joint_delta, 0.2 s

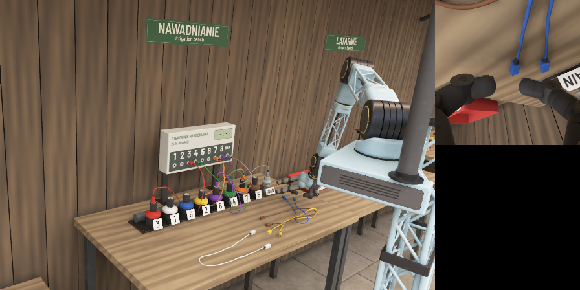R joints 61 73 9 101 -10 -25 -82, 526 -571 46, 43 -34 -83, 82 54 20, 26, tips 0 -26 158, 30 125 157, 0 24 160, -30 125 157. Torso joints 776. Camera -219 1373 868, 53 -80 -28, -82 -57 8

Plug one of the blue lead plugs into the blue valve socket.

R415513450449619550485499t500500500m500500500r500500500
